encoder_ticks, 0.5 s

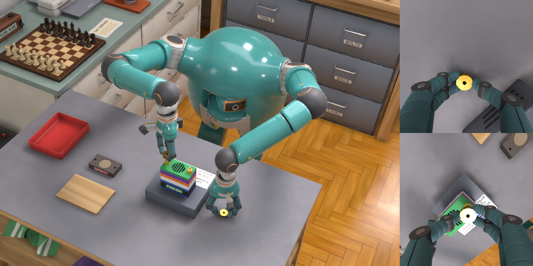R joints 132 48 -71 77 105 -105 -157, 548 -70 185, 1 0 -100, -78 -62 0, 18, tips 0 -17 144, 12 19 146, -12 17 146. L joints 142 50 -121 85 123 -65 165, 576 127 17, 0 1 -100, 44 -90 -1, 17, tips 0 16 145, 12 -18 147, -12 -17 146. Torso joints 369. Base. Camera 1637 357 1366, -70 -21 -68, -32 95 3
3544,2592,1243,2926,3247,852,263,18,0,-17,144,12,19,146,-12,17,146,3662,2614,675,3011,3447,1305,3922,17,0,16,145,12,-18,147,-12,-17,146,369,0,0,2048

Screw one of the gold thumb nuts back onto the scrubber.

3540,2592,1244,2932,3246,856,268,3,0,-5,140,12,7,142,-12,9,143,3663,2614,675,3011,3447,1305,3922,2,0,2,138,12,-5,142,-12,-5,142,369,0,0,2048
